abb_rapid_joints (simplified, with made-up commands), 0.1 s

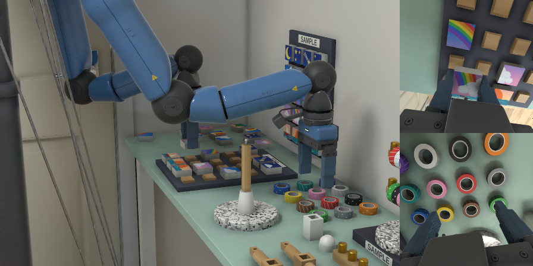R joints 17 23 82 0 -105 -17, 549 -362 77, 0 0 -100, 0 -100 0, 94. L joints -34 2 111 -1 -113 33, 374 18 74, 0 1 -100, -2 -100 -1, 41. Torso joints 709. Base. Camera -149 -1628 568, 31 91 -26, 95 -32 -1
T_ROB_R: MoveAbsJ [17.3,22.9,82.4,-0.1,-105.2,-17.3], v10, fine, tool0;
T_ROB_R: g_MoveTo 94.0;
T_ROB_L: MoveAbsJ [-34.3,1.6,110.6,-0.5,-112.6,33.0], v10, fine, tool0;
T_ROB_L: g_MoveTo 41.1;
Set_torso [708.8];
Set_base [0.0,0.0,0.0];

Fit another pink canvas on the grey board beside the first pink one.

T_ROB_R: MoveAbsJ [17.2,22.8,82.5,0.0,-105.3,-17.3], v10, fine, tool0;
T_ROB_L: MoveAbsJ [-37.1,4.3,105.7,0.0,-110.1,35.5], v300, fine, tool0;
T_ROB_L: g_MoveTo 31.5;
Set_base [-0.1,-0.2,0.0];
